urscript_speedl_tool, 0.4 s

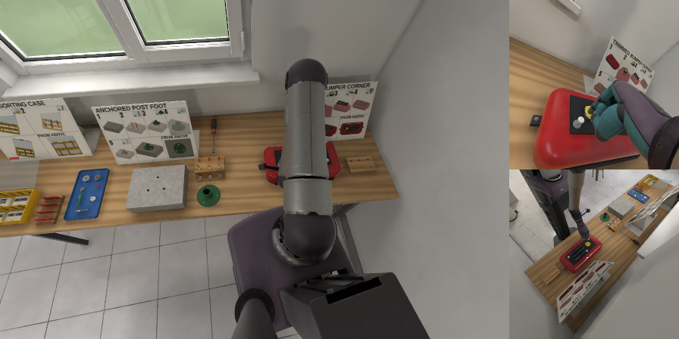R 135 833 496, 0 94 35, 26 -34 91, 0, tips 21 44 80, 18 48 125, 6 43 75, -10 40 67, -23 38 60. Base. Camera 954, 0 88 47, 100 0 0

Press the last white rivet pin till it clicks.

speedl(in_tool([0.003, -0.027, 0.050, 0.00, 0.00, 0.00]), a=5)
rq_move(255)
set_thumb([0.000, 0.000, 0.000])
set_index([0.000, 0.000, 0.000])
set_middle([0.000, 0.000, 0.000])
set_ring([0.000, 0.000, 0.000])
set_little([0.000, 0.000, 0.000])
set_base([0.000, 0.000, 0.000])
